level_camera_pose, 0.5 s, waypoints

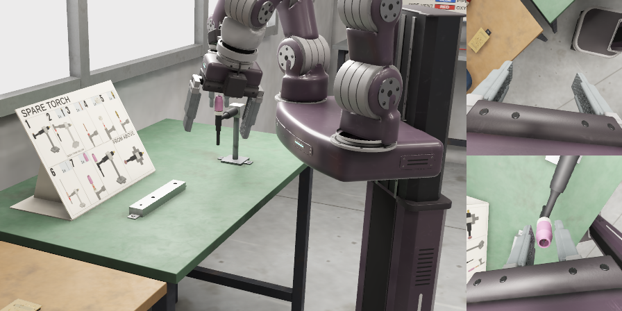R -30 446 1911, 0 100 0, 99 1 11, 33. L -20 308 1140, -22 96 18, 95 17 26, 94. Base. Camera 1445, 1 30 95, 100 -3 0
R493612728500600500599501511033 L495577535478596518595517526094 B500500500

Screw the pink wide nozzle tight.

R493611728500600500599500484013
